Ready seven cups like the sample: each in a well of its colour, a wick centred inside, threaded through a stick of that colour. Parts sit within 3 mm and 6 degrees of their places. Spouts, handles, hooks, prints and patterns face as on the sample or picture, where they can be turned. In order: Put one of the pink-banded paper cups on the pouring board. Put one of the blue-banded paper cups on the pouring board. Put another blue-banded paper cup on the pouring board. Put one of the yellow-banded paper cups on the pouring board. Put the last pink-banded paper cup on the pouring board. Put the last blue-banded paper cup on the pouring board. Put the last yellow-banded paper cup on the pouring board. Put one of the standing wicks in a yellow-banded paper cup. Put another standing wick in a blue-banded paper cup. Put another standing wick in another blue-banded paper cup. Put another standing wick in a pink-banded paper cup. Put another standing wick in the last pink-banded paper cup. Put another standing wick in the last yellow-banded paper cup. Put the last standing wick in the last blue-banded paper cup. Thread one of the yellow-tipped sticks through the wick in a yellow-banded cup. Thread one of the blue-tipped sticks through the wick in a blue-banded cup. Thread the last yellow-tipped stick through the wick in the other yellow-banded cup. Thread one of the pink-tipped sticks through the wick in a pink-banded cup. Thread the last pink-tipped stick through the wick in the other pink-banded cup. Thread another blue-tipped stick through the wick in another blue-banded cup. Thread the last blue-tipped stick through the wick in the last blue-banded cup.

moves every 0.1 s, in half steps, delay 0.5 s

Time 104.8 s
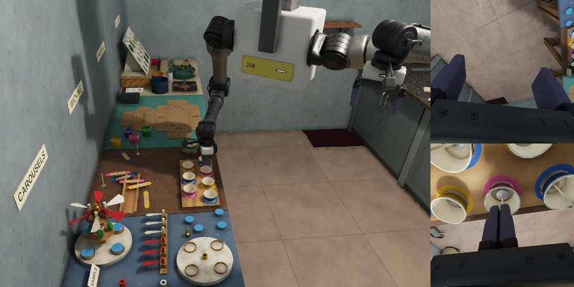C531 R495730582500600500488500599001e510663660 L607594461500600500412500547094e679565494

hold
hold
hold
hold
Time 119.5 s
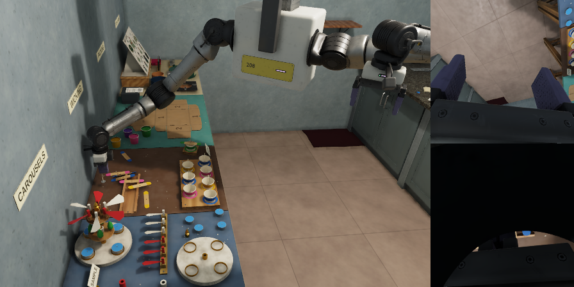C531 R383724563500600500488500599001e443654614 L607594461500600500412500547094e679565494

R610500476
R608502479
R608502477
R608500477
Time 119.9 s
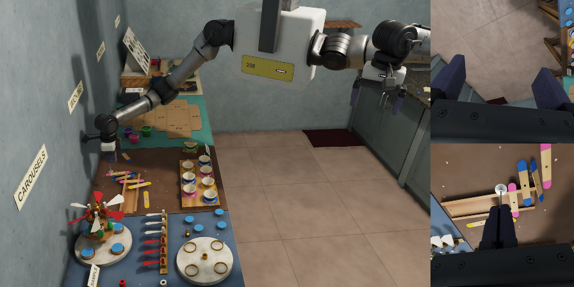C531 R398711560499600500488500599001e449657625 L607594461500600500412500547094e679565494

R608500477
R608500477
R608502477
R606500477
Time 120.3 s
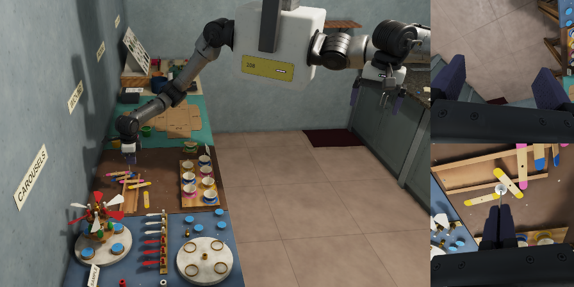C531 R421711555500600500489500599001e458663628 L607594461500600500412500547094e679565494

R606500479
R606500479
R608502477
R608502477e551518483
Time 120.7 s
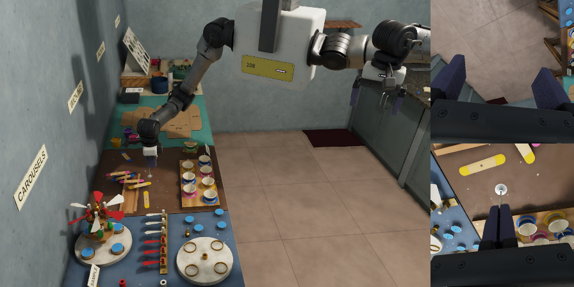C531 R443711550500600500489500599001e469668628 L607594461500600500412500547094e679565494

R608500477e551516481
R606504479e555514480
R606510477e559514479
R600524479
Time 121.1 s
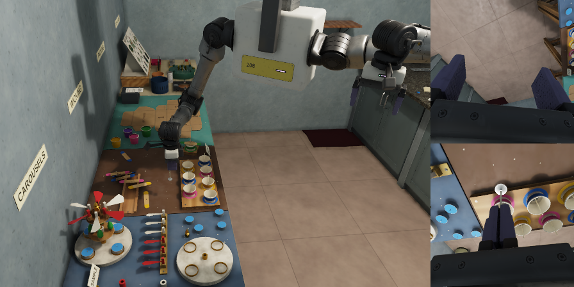C531 R465711546500600500489500599001e480673626 L607594461500600500412500547094e679565494

R586536482
R555544490
R524540496
R504526499
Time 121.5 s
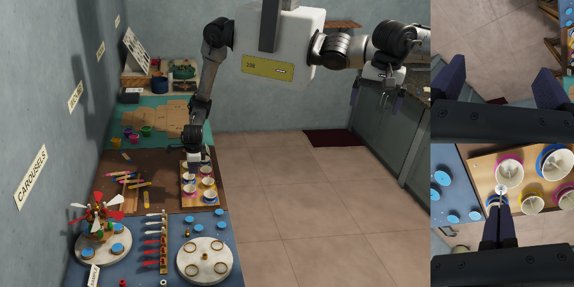C531 R488711541500600500489500599001e491676622 L607594461500600500412500547094e679565494

hold
hold
hold
hold
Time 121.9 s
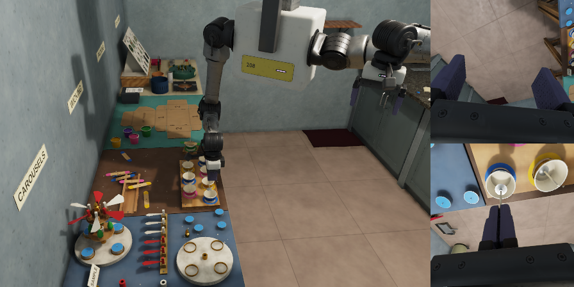C531 R503719538500600500489500599001e499677619 L607594461500600500412500547094e679565494

hold
R500514500
R498530500
R498540500
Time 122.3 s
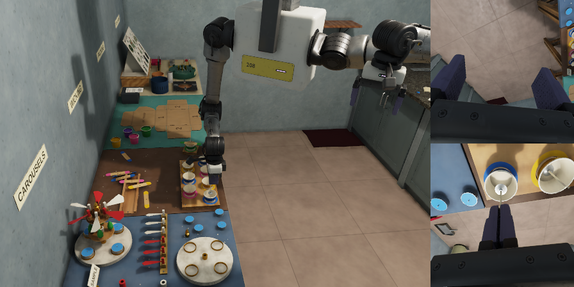C531 R503721538500600500489500599001e499677619 L607594461500600500412500547094e679565494

R500542500
R500534500
R500522500500500500518
R500510500
hold
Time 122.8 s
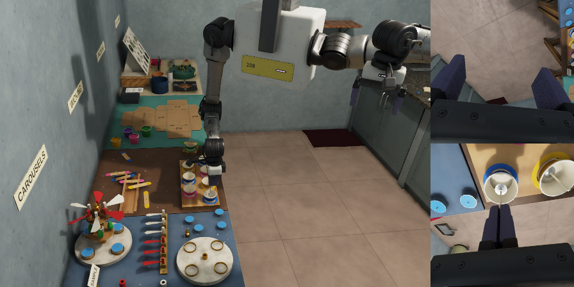C531 R503725538500600500488500599001e500677620 L607594461500600500412500547094e679565494

hold
hold
hold
hold
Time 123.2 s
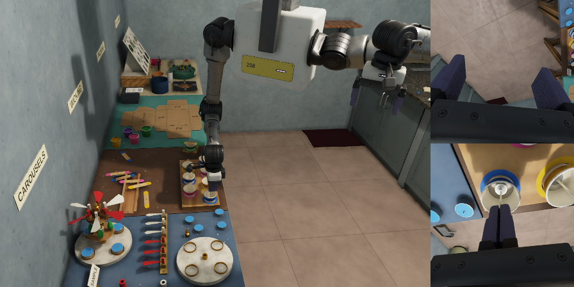C531 R503731538500600500489500599001e500677619 L607594461500600500412500547094e679565494

hold
R500482500500500500513
R492466502500498502500e486498503
R463464507499490504500e461496510
R428472516500484508500
R403482525502482508500
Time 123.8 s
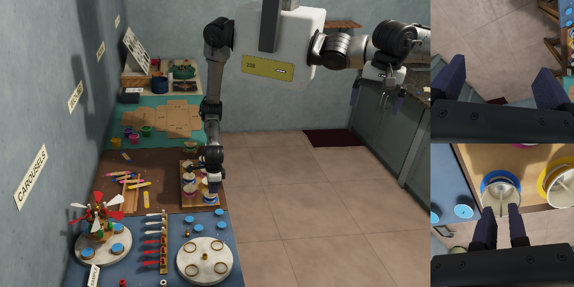C531 R503731538500600500489500599019e500677619 L607594461500600500412500547094e679565494

R397490526501486506500
R393498525501486506500
R393500525501486506500
R391500526501486506500e427472523
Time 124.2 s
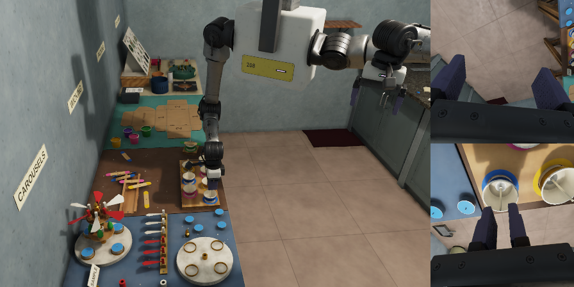C531 R499725539498600500484500599028e493676621 L607594461500600500412500547094e679565494

R393500527501484506500
R391500528500484508500
R393500525500484508500
R395500525501484506500
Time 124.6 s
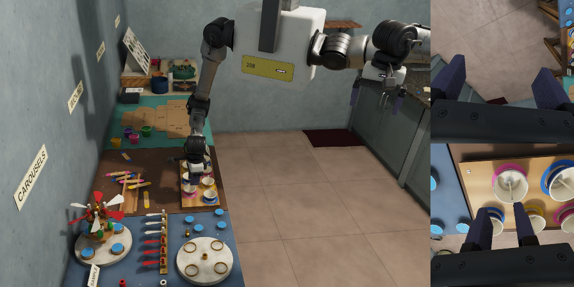C531 R474724545493600501472497596032e480673626 L607594461500600500412500547094e679565494

R393500525501486506500
R393506525500486506500
R397514526500484508500
R406532522502482508500
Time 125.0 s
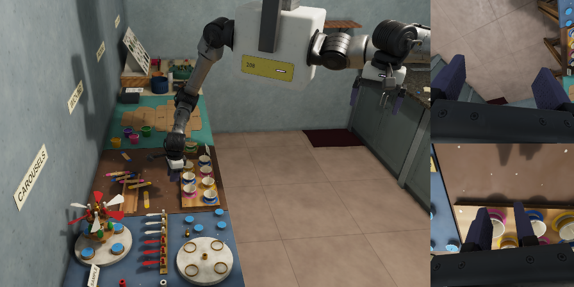C531 R454724550488599500463496593032e466666631 L607594461500600500412500547094e679565494

R420550518502480508500
R453554512500484508500
R483546506500490506500
R500528500
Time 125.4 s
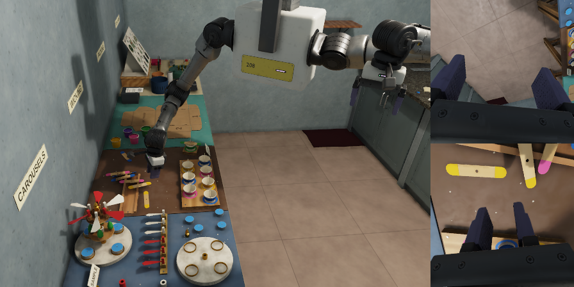C531 R432725555484599499453493588032e456660633 L607594461500600500412500547094e679565494

hold
hold
hold
hold
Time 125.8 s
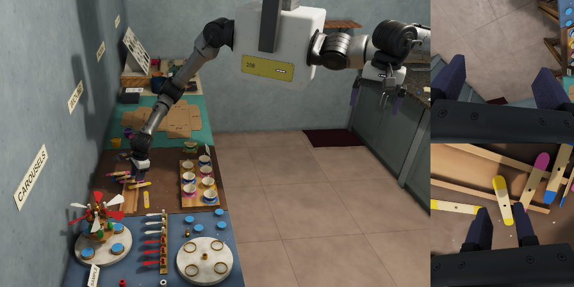C531 R418734558479598498443490582032e453659631 L607594461500600500412500547094e679565494

hold
R498512500
R496524499501500498500
R496532499
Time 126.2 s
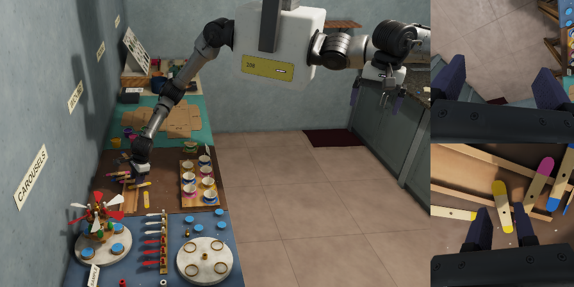C531 R418736558478598497443489581032e454659630 L607594461500600500412500547094e679565494

R495530497
R496524499
R496516501
R498508500
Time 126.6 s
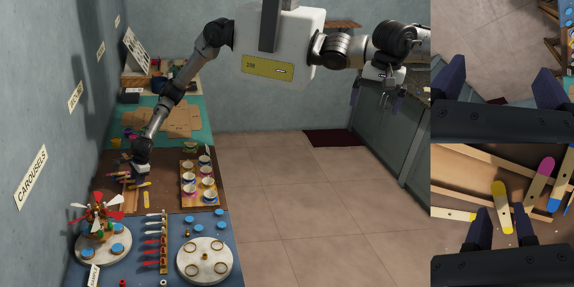C531 R418739558479598498443489581032e454660629 L607594461500600500412500547094e679565494

hold
R500502500500500500484
hold
hold
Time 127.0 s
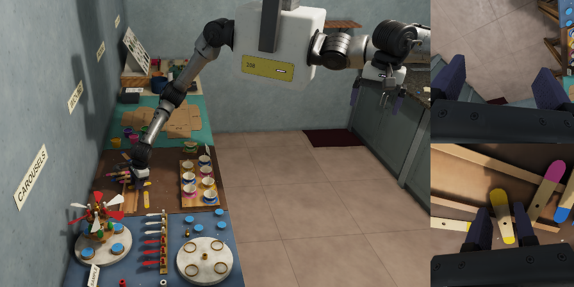C531 R417744558479598498442490581032e455661626 L607594461500600500412500547094e679565494

hold
hold
hold
hold
